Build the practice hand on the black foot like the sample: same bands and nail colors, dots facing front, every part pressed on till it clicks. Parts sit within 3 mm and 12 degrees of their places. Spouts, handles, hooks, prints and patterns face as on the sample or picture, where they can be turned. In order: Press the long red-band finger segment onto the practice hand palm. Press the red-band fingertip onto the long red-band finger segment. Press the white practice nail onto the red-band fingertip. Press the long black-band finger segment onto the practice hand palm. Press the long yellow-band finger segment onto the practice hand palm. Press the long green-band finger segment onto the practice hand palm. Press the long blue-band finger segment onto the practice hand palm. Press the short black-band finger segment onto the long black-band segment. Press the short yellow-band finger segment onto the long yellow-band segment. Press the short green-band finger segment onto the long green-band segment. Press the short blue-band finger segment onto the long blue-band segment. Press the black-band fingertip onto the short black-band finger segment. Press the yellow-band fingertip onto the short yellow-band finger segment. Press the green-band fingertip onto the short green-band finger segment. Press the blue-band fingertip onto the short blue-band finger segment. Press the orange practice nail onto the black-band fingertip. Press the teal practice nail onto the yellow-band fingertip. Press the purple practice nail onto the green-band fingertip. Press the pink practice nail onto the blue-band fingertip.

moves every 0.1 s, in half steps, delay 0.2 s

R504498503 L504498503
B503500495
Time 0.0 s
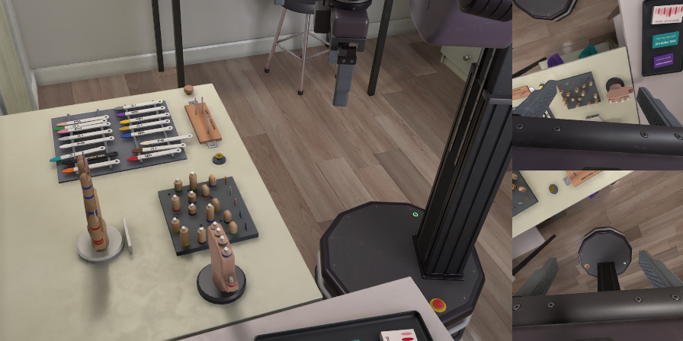C541 R514623538500600500502500600110e574530593 L533615437500600500497500400110e610539440

B511500482
B521499465
B530499450
B536498441
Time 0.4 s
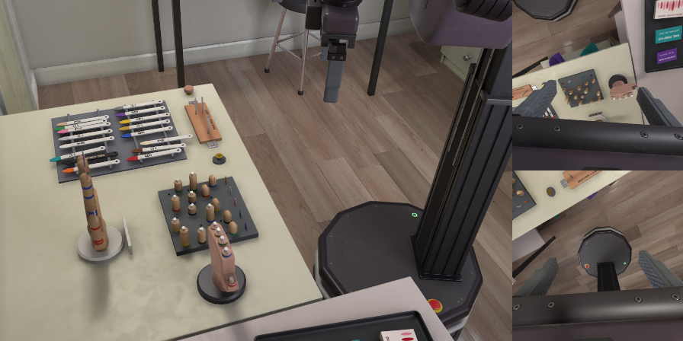C541 R511622544500600500508500600110e572530595 L525614442500600500492500400110e599539441

R494502505 L494500505 B539498436
B538498437
B534498443
B527498454
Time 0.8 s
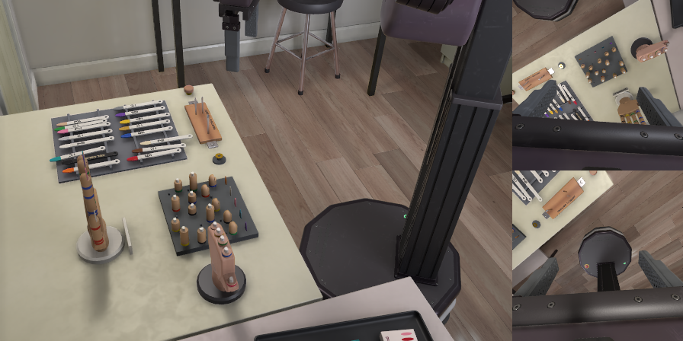C541 R494623569501600500527500596110e566530606 L487615466501600500473500404110e563539450

B518499469
B508500486
hold
hold
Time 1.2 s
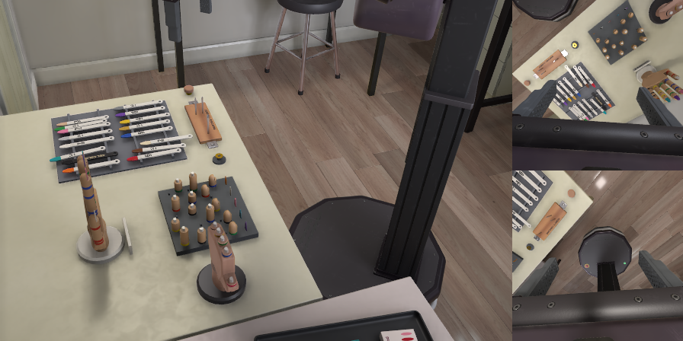C541 R489623583500600500537500593110e565529613 L472614481501600500463500407110e546539457

hold
hold
hold
hold
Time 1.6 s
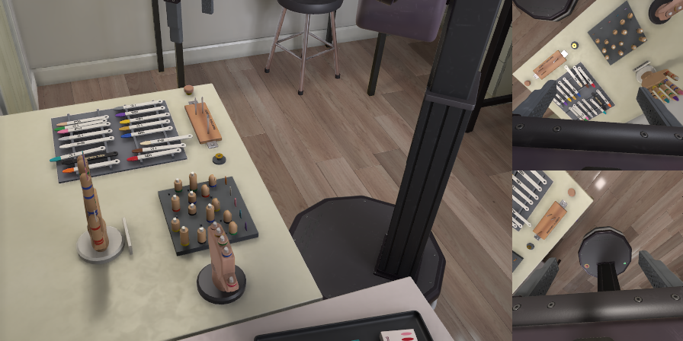C541 R490622581500600500536500593110e565530612 L474614479500600500464500407110e546539457

hold
hold
hold
L506510486500510500500
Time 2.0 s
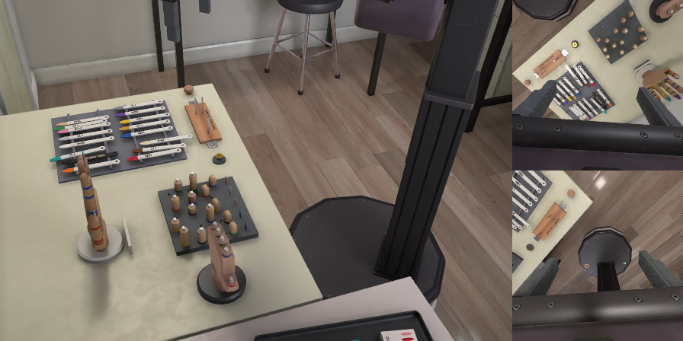C541 R489623582500600500536500593110e564530613 L473615480500600500463500407110e546539457

L506522468500522500500
L508532453500532500500
L511538443500538500500
L513544433498544501500
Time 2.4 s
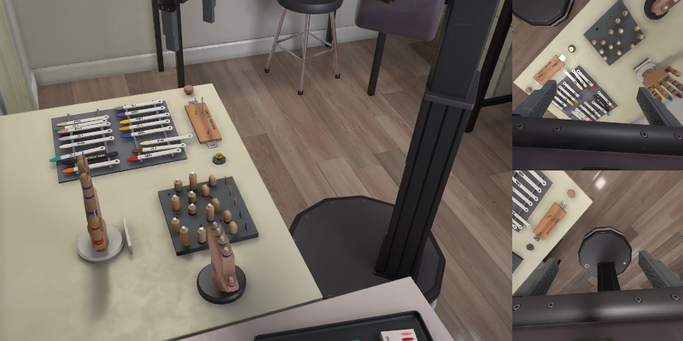C541 R489623582500600500536500593110e564530613 L474619473501600500450501413110e547541455

L514546430499546503500
L516546429500546500500e506518481
L514546430500546500500e500522478
L511544434498546501500e500518482
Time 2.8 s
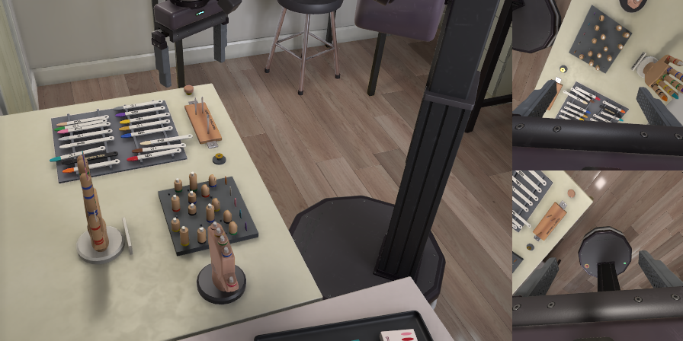C541 R489623582500600500536500593110e564530613 L476628460500600500427500432110e550543452

L511540438498542501500e498510492
L510532450498534501500
L510524461498526501500
L508512480500514500500
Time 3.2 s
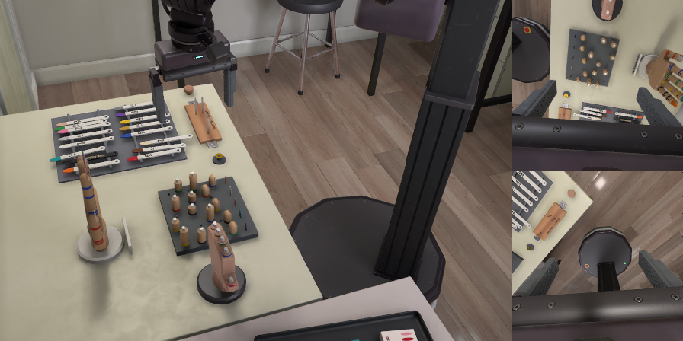C541 R489623582500600500536500593110e564530613 L478639444500600500407500462110e551547448

L504504495500504500500
hold
hold
hold
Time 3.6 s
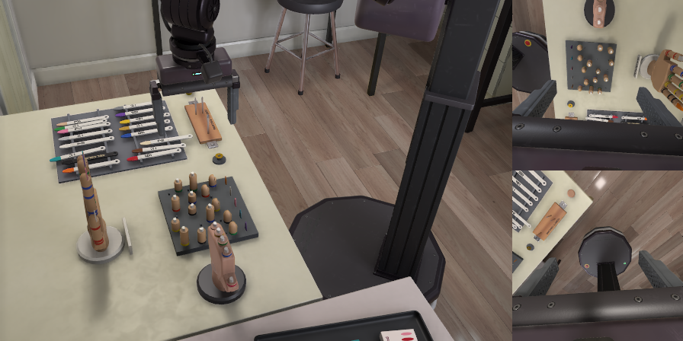C541 R489623582500600500536500593110e564530613 L478641441500600500405500468110e551547448

hold
L505496502
L506494504
hold
hold
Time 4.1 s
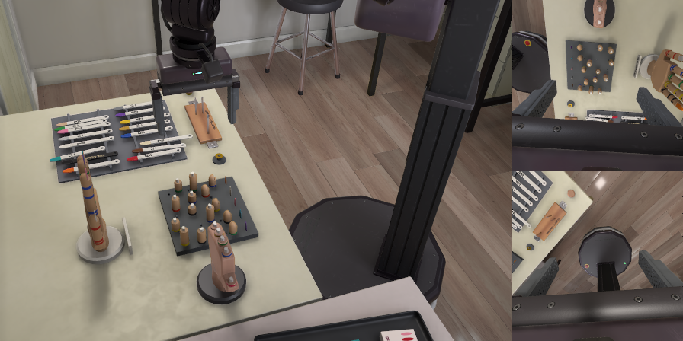C541 R489623582500600500536500593110e564530613 L478641441500600500405500468110e551547448

hold
L496516506500500500460
L491536513500502500460
L487554518500502500460
L486564521500502500500
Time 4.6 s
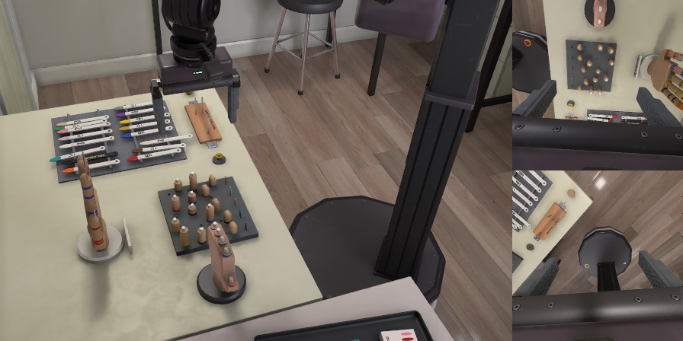C541 R489623582500600500536500593110e564530613 L478643442500600500405500468110e549549447

L483572524498504501500
L480576526499504503460
L478582527501504502460
L478584527500504500460
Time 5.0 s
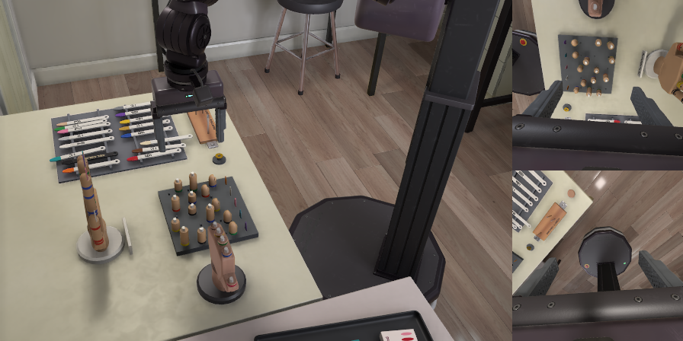C541 R489623582500600500536500593110e564530613 L473659447501600500404500471079e540557443

L480582526500504500467
L480580526e453564491
L481574525499504503500
L483566524
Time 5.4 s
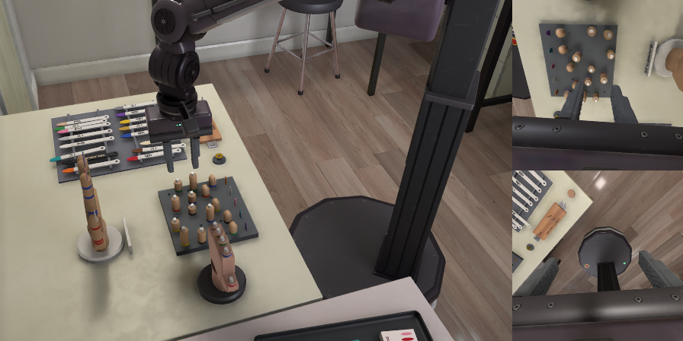C541 R489623582500600500536500593110e565530613 L468678453501600500404501474024e529570440

L488552520
L491540513500502500500
L496520506
hold
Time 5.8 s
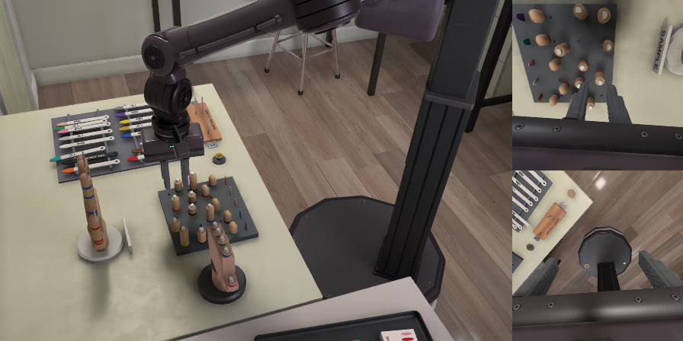C541 R489623582500600500536500593110e565530613 L464692457500600500403500475024e525585438

hold
hold
hold
hold
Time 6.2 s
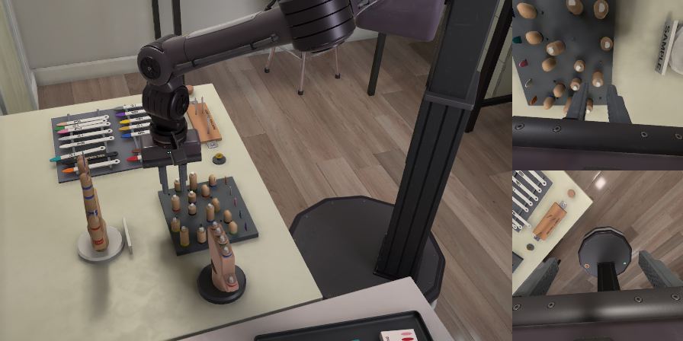C541 R489623582500600500536500593110e565530613 L463694458500600500403500476024e524587438

hold
L506496499
hold
hold
hold
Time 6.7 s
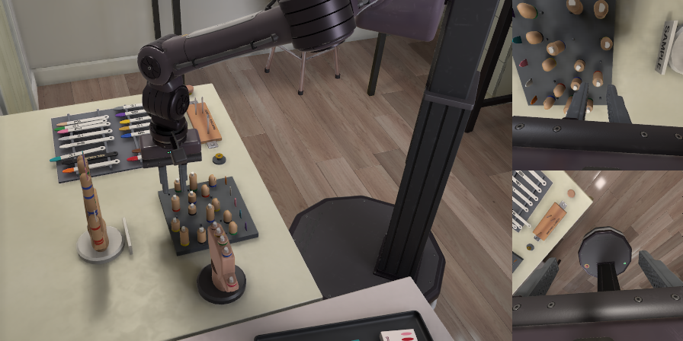C541 R489623582500600500536500593110e565530613 L463694458500600500403500476024e525586438

L504508500e493504504
L504522500e492514502
L504532500e487514505
L506536499
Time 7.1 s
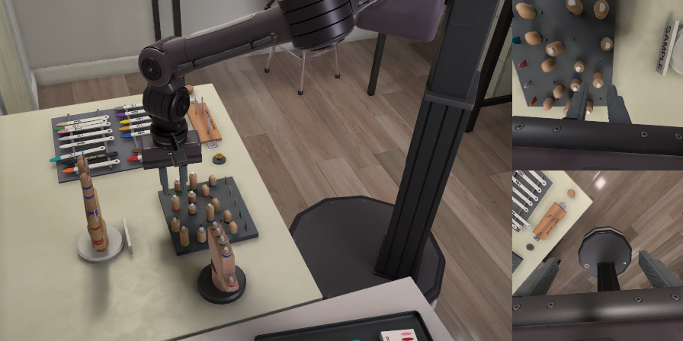C541 R489623582500600500536500593110e565530613 L463696458501600500403500476024e524587439

L507532501
L503520501
L503508501
hold
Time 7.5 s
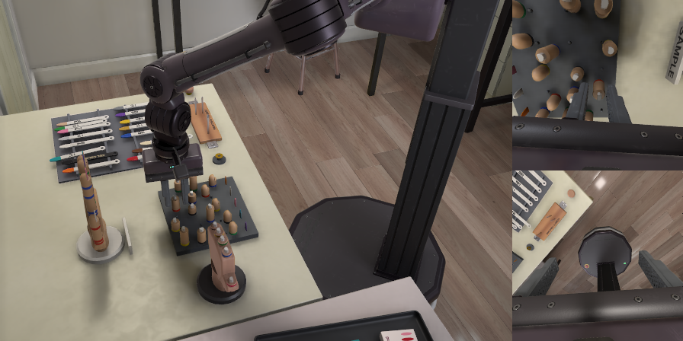C541 R489623582500600500536500593110e565530613 L463704458501600500403501476024e520589440

hold
L504496500500500500476
hold
hold
hold
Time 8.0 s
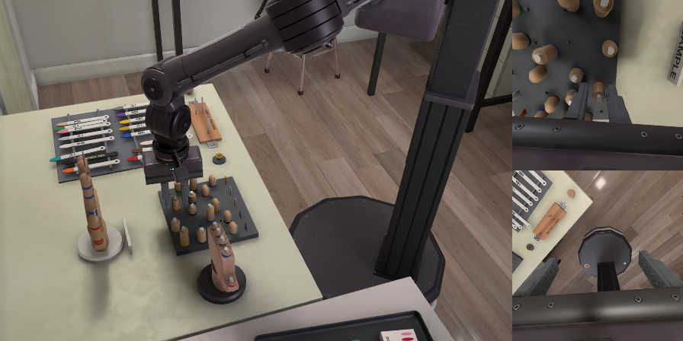C541 R489623582500600500536500593110e565530613 L464704458501600500403501476024e520588440

hold
hold
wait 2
L505484502
L504472500
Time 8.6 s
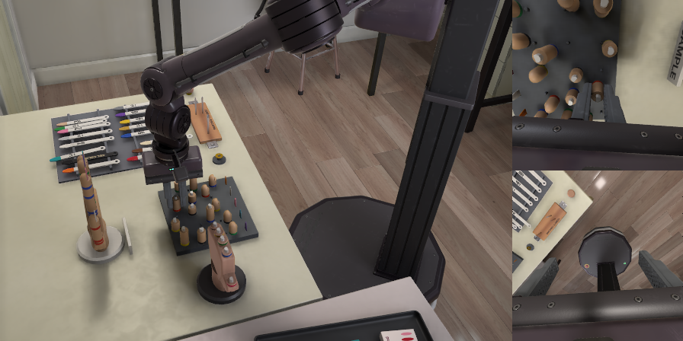C541 R489623582500600500536500593110e565530613 L463704458501600500403501476015e520588440

L509466491e518494491
L514466484e513474495
L516466478e508454503
L524458468
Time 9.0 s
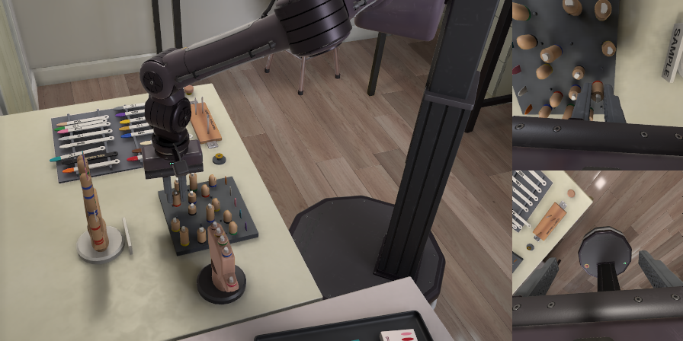C541 R489623582500600500536500593110e564529613 L464698456500600500403500476015e524586439

L530446453500498500500
L535440442500496500500
L541440434
L543440431500498500500
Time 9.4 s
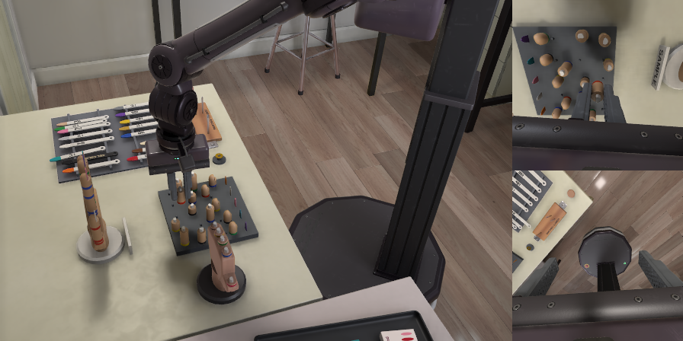C541 R489623582500600500536500593110e564530613 L469687446500600500403500475015e528570441

L541440427500498500500
L542444425500496500500
L545450425
L544458424500498500500
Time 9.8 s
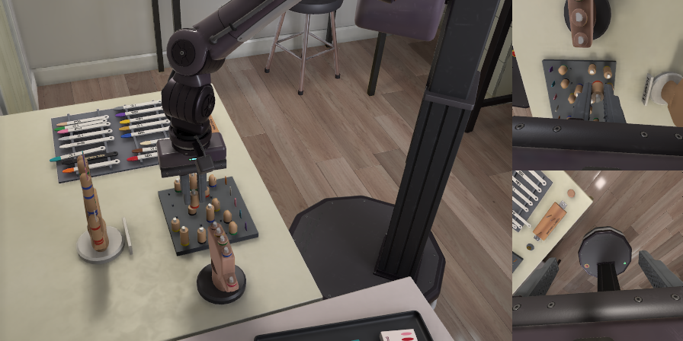C541 R489623582500600500536500593110e564530613 L478675430500600500404500472015e538557443

L542466425500498500500
L541476427497496499500
L538486433
L536498439500498500500
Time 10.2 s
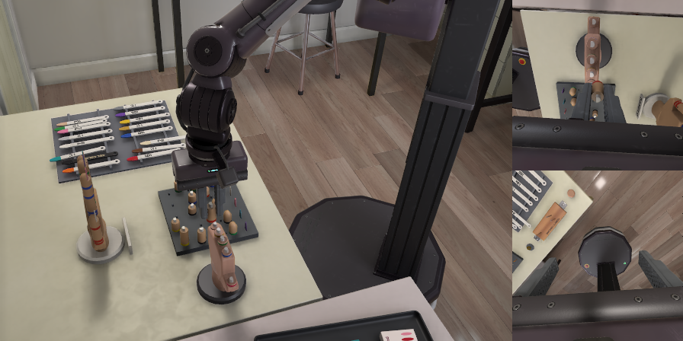C541 R489623582500600500536500593110e564530613 L487667413500600500405500470015e543553445

L533512445500498500500
L528528454
L522540464
L514546479498498501500
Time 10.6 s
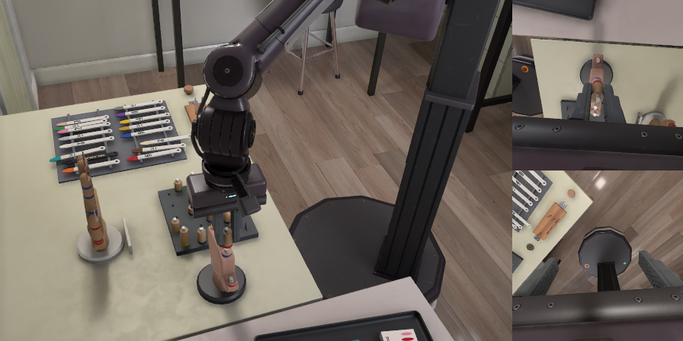C541 R489623582500600500536500593110e564530613 L494670400501600500405501469015e543556443

L506546495
L504528503500500500500
L502508504
hold
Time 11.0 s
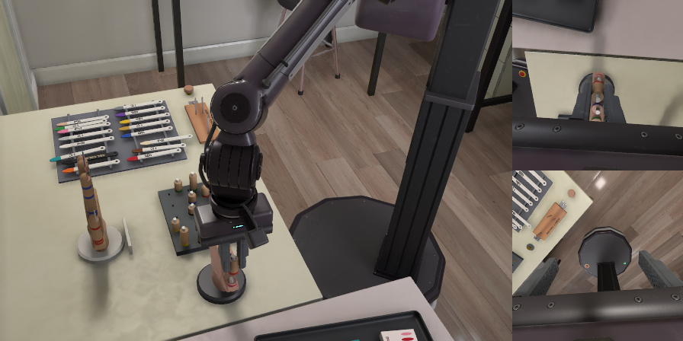C541 R489623582500600500536500593110e564530613 L495680397501600500405500469015e541561440

hold
hold
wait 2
L501498502
hold
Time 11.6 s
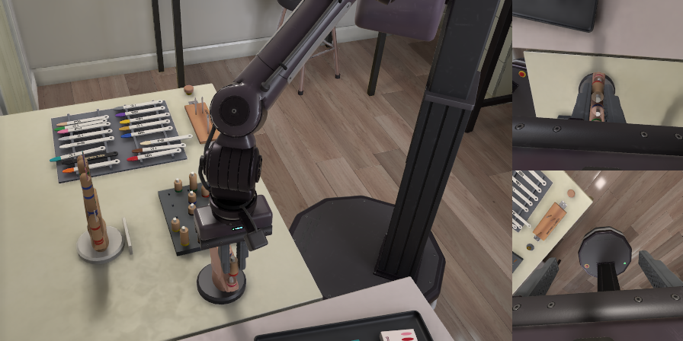C541 R489623582500600500536500593110e564530613 L495680397501600500405500469015e541561440

hold
L503508501
L501518502500498500500
L501520502
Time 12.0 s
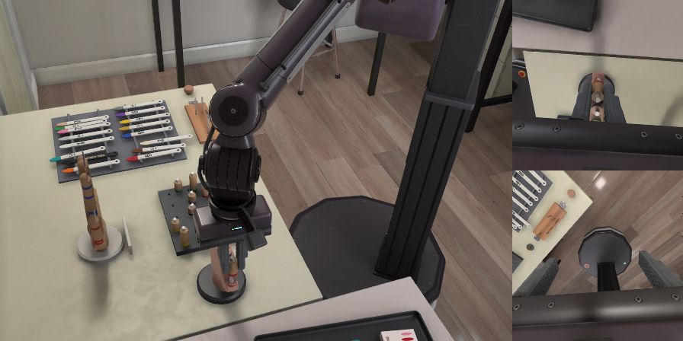C541 R489623582500600500536500593110e564530613 L495680397501600500405500469015e541562440

L503518501
L503516501
L503518501
L503520501
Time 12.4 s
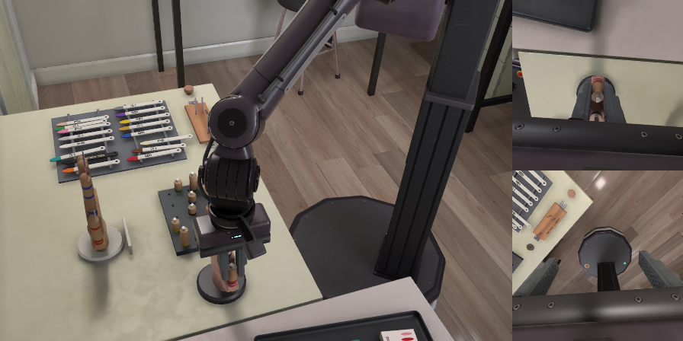C541 R489623582500600500536500593110e564530613 L495685397501600500405501468015e540564439

L503526501
L503526501500500500500
hold
hold
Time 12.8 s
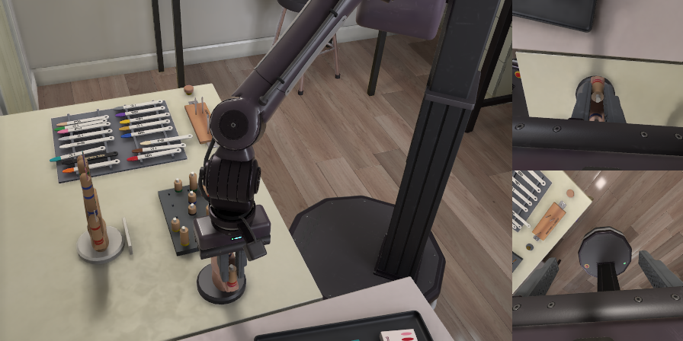C541 R490623583500600500536500593110e564530613 L495685397500600499405500468015e539566438

hold
L503510501
L503498501
L503494501
hold
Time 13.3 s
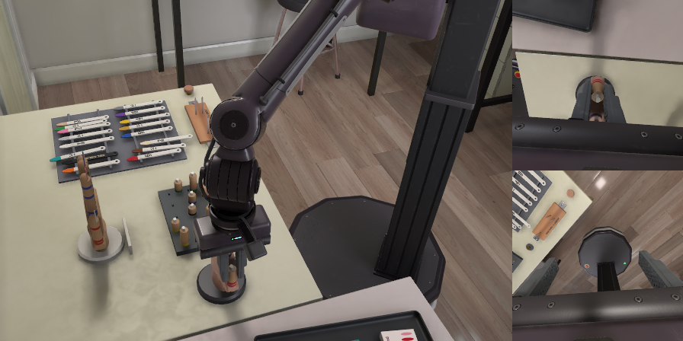C541 R489623582500600500536500593110e564530612 L495685397500600500405500468015e540566438

hold
hold
L503494501500500500513
hold
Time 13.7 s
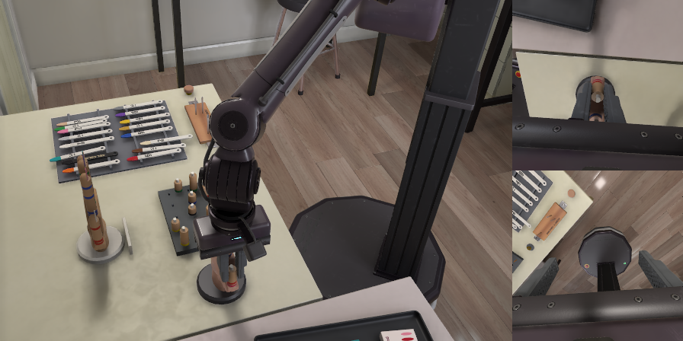C541 R489623582500600500536500593110e564530613 L495685397500600500405500468015e540565438

hold
hold
hold
hold
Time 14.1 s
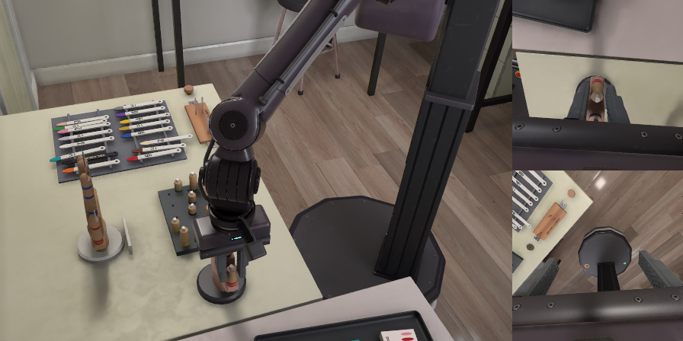C541 R489623582500600500536500593110e564530613 L495684397500600500405500468028e540565439

hold
hold
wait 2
L504476503
L504454503500502500500
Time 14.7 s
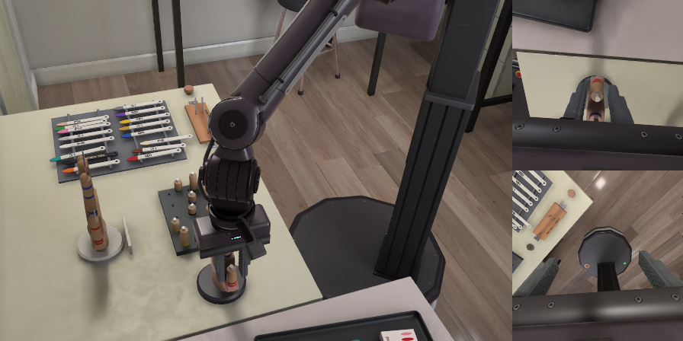C541 R489623582500600500536500593110e564530613 L495685397500600500405500468028e540565439

L499446512500512500500
L498450526500526500496
L495460534500538500500
L492472542500546500500
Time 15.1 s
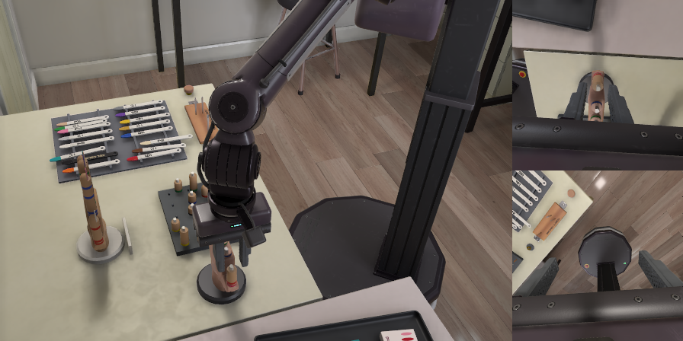C541 R489623582500600500536500593110e564530613 L494676399500600500403500474028e542557442

L489484548500554500500e486472525
L491492552500560500500
L489498557502566499500
L487504563501570502500
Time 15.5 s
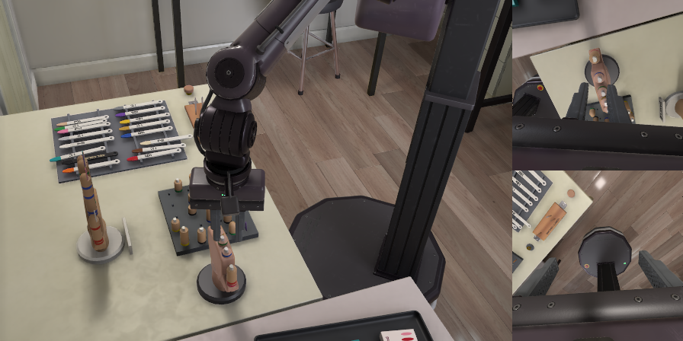C541 R489623582500600500536500593110e564530613 L492671409500600499401500512024e541550448

L486512565501574502500
L487514567500576500500
L487520567500578500500
L485522568500578500500
